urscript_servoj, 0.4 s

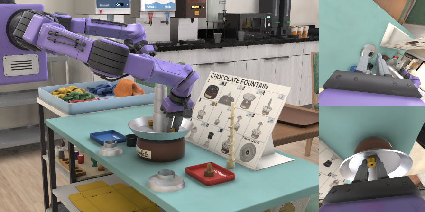R joints 59 70 103 93 -55 -77 -51, 494 -326 116, 3 41 -91, -100 6 -1, 25. L joints 89 22 79 46 -31 -77 -133, 683 111 229, 9 -53 -84, 15 -83 54, 26. Torso joints 823. Base. Camera -310 -1543 537, 51 83 -23, 85 -53 0
servoj([1.0349, 1.2241, 1.7996, 1.6148, -0.9657, -1.3420, -0.8896]) # right
rq_move(187) # right
servoj([1.5619, 0.3806, 1.3753, 0.8008, -0.5392, -1.3469, -2.3232]) # left
rq_move(185) # left
set_torso([0.823])
set_base([0.000, 0.000, 0.0000])

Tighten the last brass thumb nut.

servoj([0.9831, 1.3803, 1.7662, 1.9259, -1.5209, -0.9560, 0.1724]) # right
rq_move(208) # right
servoj([1.5602, 0.3770, 1.3753, 0.7950, -0.5390, -1.3472, -2.3249]) # left
set_base([0.000, 0.000, 0.0004])
